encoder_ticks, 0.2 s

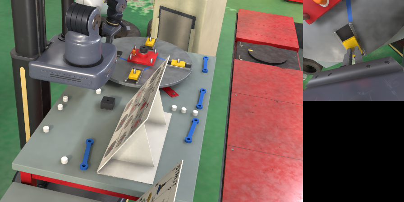R joints -79 40 121 26 20 65, 85 299 88, -15 4 -99, -19 -98 -1, 11. Torso joints 584. Base. Camera 546 -1459 1011, -11 82 -56, 98 19 9
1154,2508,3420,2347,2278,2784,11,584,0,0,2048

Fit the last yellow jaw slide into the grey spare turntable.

1155,2516,3420,2358,2271,2772,0,585,0,0,2048
